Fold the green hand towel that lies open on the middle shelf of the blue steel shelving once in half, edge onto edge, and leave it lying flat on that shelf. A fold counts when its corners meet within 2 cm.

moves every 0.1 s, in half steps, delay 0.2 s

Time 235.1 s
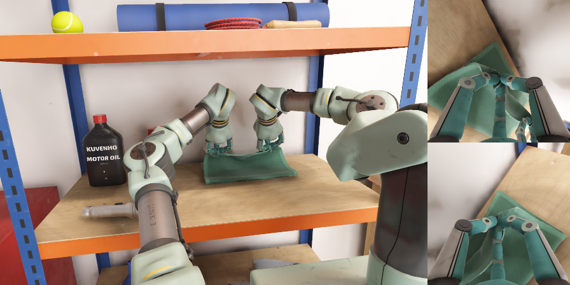C515 R545569480517574565524561425005t500488644i507504643m489503643e583530389 L499569472495577563489437577005t500512644i508497642m490498643e464550382

R512528528 L497528521
R511542525 L497540521
R510548522 L496548519
R509548521 L492550521
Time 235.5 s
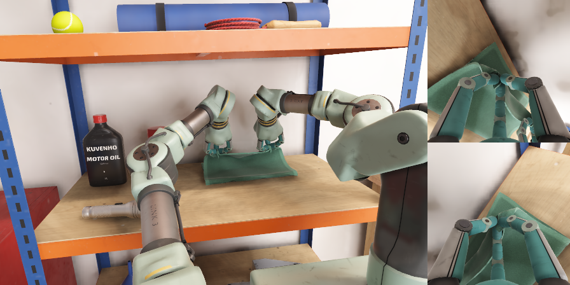C515 R546571483517574565524561424005t500488644i507504643m489503643e582533391 L498571474495577563489437577005t500512644i508497642m490498643e466552383

R507544525 L489544523
R504532528 L487532527
R504520528 L488518525
R504508521t500512493i485492489m518493489 L491508520t500488492i484507490m517506489
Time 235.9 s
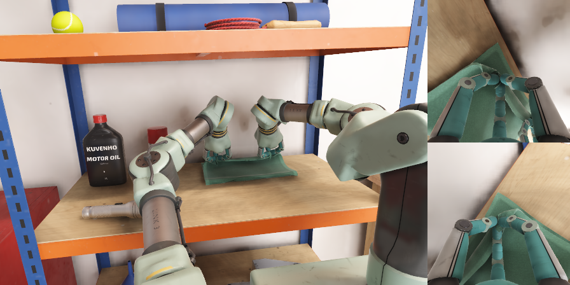C515 R547578487517574565524561425005t500488644i507504643m489503643e582537394 L497579478495577563489437577005t500512644i508497642m490498643e466557384

R505500512t500499499i500501499m503502499 L493500512t500501499i500499500m502497499
R505498507t500489502i512507503m492509503 L493496508t500510502i511492504m491491503
R505498507t500488503i514509504m490510504 L494496506t500512502i514491504m490489503
R506496510i513508503m491510503 L493494508t500510503i513492504m491490503
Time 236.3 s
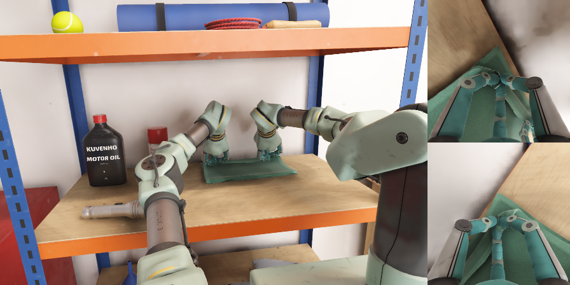C515 R547581492517574565524561424006t500487644i508504643m488502643e579542396 L496582482495577563489437577006t500513644i508497643m488498643e468558385

R506494510i506503502m495505502 L492492509t500504501i506496501m496496501
R508488509t500499500i501500501m497503501 L491488508i501499500
R509482508i499499500 L487480506m500501500
R510470503t500501500 L490470501
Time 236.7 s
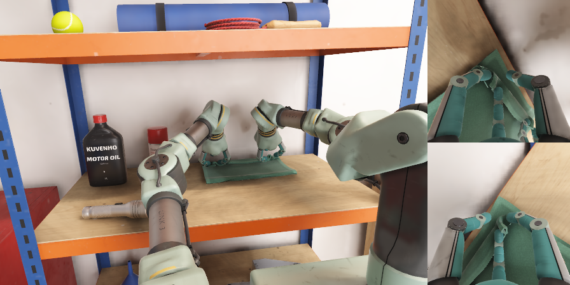C515 R548581494517574565524561425033t500476647i522513647m479513646e577545396 L495581484495577563489437577033t500524647i521488647m479487646e470558386

R509458496 L493458496
R505446487m501499500 L500448488
R505440480m501498500 L506442482
R502452480 L507452483
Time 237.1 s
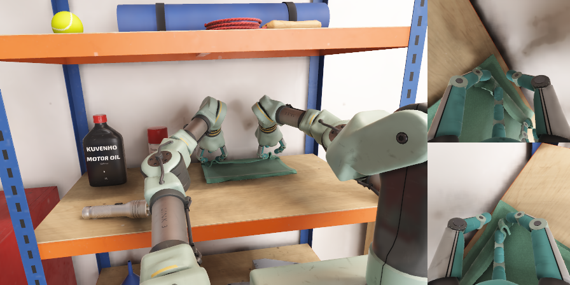C515 R549578495517574565524561424033t500476647i521512647m478514647e573546396 L493578485495577563489437577033t500524647i521488646m479488646e472556386

hold
hold
R504498493
hold
